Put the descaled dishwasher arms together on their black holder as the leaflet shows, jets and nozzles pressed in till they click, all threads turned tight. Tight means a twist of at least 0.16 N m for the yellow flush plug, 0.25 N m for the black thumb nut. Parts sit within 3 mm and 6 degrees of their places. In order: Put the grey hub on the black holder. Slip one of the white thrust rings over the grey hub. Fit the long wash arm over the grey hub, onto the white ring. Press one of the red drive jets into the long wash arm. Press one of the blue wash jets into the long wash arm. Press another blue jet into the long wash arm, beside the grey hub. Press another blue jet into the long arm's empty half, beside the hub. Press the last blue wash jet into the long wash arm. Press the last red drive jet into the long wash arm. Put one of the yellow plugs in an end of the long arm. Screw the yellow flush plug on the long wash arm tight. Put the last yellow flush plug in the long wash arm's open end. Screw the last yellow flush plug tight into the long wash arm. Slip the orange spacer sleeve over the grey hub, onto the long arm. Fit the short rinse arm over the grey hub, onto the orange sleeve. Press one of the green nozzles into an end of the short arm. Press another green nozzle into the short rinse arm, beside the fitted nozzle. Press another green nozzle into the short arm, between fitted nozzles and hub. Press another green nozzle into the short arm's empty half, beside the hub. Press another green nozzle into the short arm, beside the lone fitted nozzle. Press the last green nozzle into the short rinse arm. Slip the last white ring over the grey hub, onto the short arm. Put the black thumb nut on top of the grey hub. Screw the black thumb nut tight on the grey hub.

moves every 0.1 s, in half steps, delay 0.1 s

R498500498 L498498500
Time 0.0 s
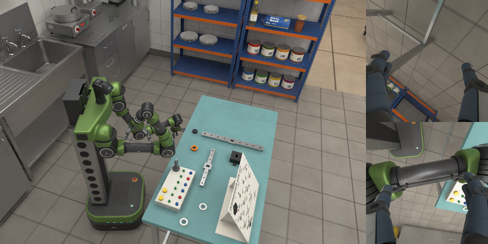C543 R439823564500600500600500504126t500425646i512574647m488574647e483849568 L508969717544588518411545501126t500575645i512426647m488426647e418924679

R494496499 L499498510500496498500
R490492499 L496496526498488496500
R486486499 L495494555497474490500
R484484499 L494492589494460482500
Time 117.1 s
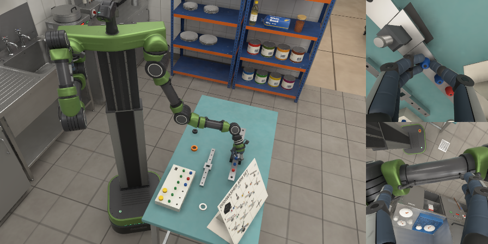C543 R374695538500600501518501402126t500425646i512574647m488574647e385718489 L602874572504600506551503414008t500513644i512488646m488486646e507799595

hold
L495500506496500502500
L497498508492500503500
L499496508490500505500
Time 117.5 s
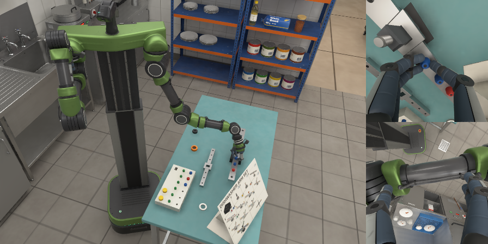C543 R373695538500600500518500402126t500425646i512574647m488574647e385718489 L602873573503600505551503414009t500513644i512487646m488486646e507799595

L499496508488500503500
L499496508
hold
L496498504
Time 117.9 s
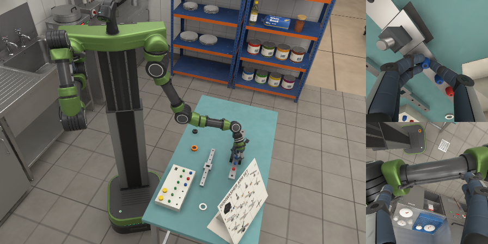C543 R374695538500600500518501402126t500425646i512574647m488574647e385718489 L602873573502600500551499414009t500513644i512488646m488486646e508799597

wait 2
Lt500488495i500510496m500511496
L496498502t500496499i500503499m500504499
L496496502t500501500i500499500m500499500
L498494502t500502500i500498500m500498500
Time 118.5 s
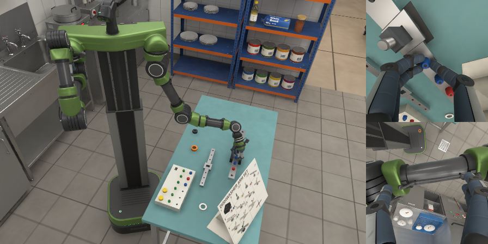C543 R374695538500600500518501402126t500425646i512574647m488574647e385718489 L602873573502600499551499414009t500513644i512487646m488486646e507799597

L498482502t500503500i500497500m500497500
L496470500t500503500i500496500m500496500
L481462492500502500500t500505500i500493500m500494500
L460464479500504502500t500505500m500496500
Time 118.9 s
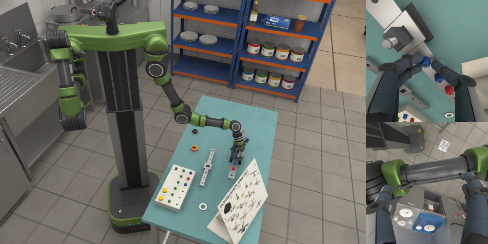C543 R374695538500600500518500402126t500425646i512574647m488574647e385718489 L602871574502600499552499414016t500517645i512484646m488483646e507799597

L424470458500508502500
L392478441500512502500
L369486427500514500500
L357492420500516500500t500501500
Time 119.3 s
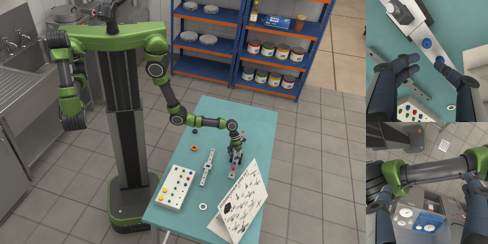C543 R374695538500600500518500402126t500425646i512574647m488574647e385718489 L592866568501600500548499412026t500522645i512479646m488479646e498803596

L350496417500518500500t500501501
L350496417500518502500
L350498417500518502500
L350498417498518502500
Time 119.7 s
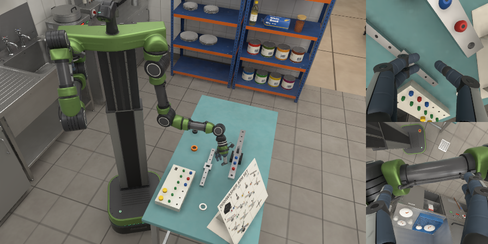C543 R373695538500600500518501402126t500425646i512574647m488574647e385718489 L569865555501600500540500408027t500523645i512478646m488479646e479807597

L350500417498518502500
L350500417498518502500
L350500417498516502500
L352502417498516502500
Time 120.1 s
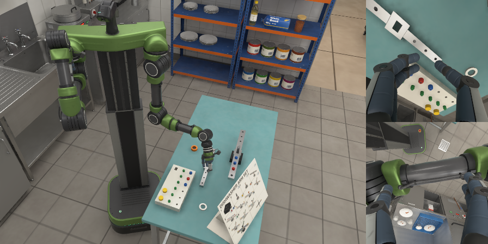C543 R374695538500600500518501402126t500425646i512574647m488574647e385718489 L545865541501600500531500405027t500523646i512478646m488479646e466807602

L361518422498516502500
L376534431498514502500
L407546450498512502500
L439546467
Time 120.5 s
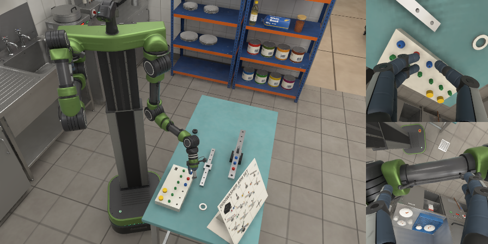C543 R373695538500600500518500402126t500425646i512574647m488574647e385718489 L523867528500600501522501403027t500523646i512478646m488479646e461806609

L468534483
hold
hold
hold
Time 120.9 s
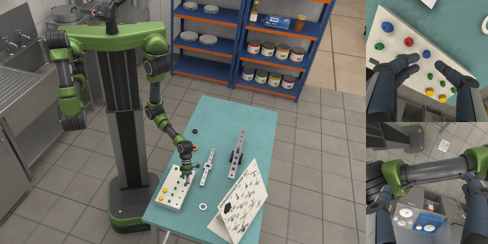C543 R373695538500600500518501402126t500425646i512574647m488574647e385718489 L515873524500600500519500402027t500523646i512478646m488479646e462806611

hold
L500512502
L500526502
L500542502
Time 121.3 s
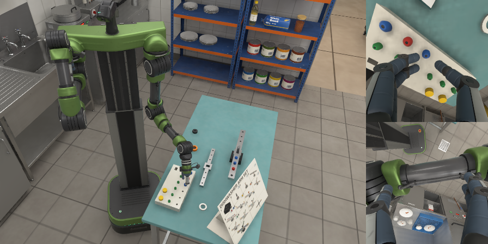C543 R373695538500600500518500402126t500425646i512574647m488574647e385718489 L515874524499600500519500402027t500523646i512478646m488479646e462806611

L500548502500500498500
L500544502
L500532502t500495500i500503501m500503501
L500518502i500504501m500504501
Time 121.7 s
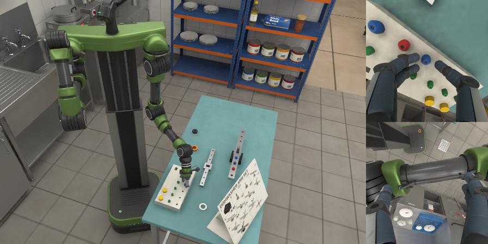C543 R373695538500600500518500402126t500425646i512574647m488574647e385718489 L515882524500600500519500402027t500523646i512478646m488479646e463806610

L498508502500500500500t500494500i500505500m500505500
Lt500494500i500506500m500506500
Lt500494500i500506500m500506500
Lt500494500i500506500m500506500
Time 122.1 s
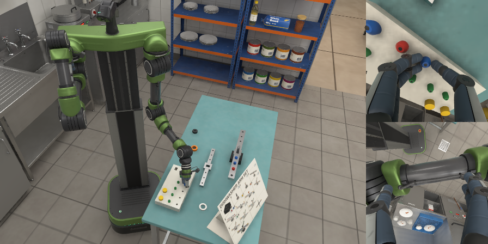C543 R373695538500600500518500402126t500425646i512574647m488574647e385718489 L515883524500600500519500402014t500515646i512484647m488485647e463806609

Lt500496499i500503499m500503499
Lt500489495i500508496m500508496
Lt500483491i500514494m500513494
Lt500481490i500515493m500515493
L500498502i500516494m500516494
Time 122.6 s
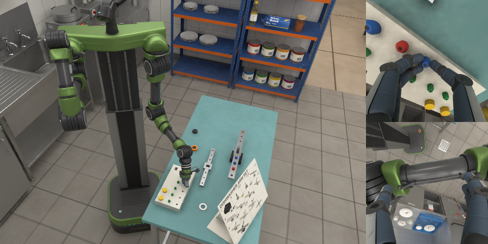C543 R373695538500600500518500402126t500425646i512574647m488574647e385718489 L515883524500600500519500402009t500513645i512486647m488487647e463806609

L500490502i500516493
L500484502t500483492
L500478502m500516493
L500474504
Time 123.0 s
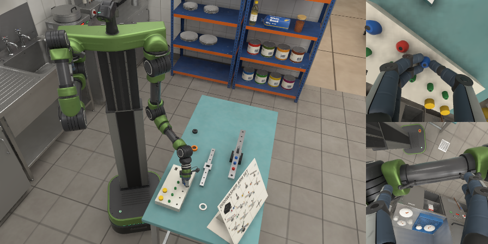C543 R373695538500600500518501402126t500425646i512574647m488574647e385718489 L515882524500600500519500402009t500512645i512486647m488487647e463806609

L511468513
L526458524500498500500
L552438544500494500500
L573420560500492500500
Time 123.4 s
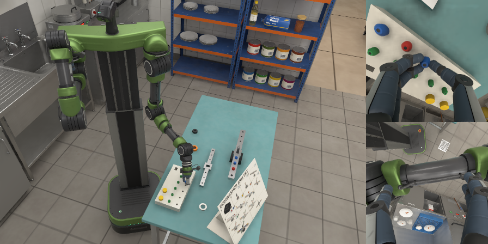C543 R373695538500600500518500402126t500425646i512574647m488574647e385718489 L517878525500600500519500402008t500512645i512486647m488487647e462806610

L587404575500490500500
L593400580502490500500
L598402586502490500500
L602414587502490500500
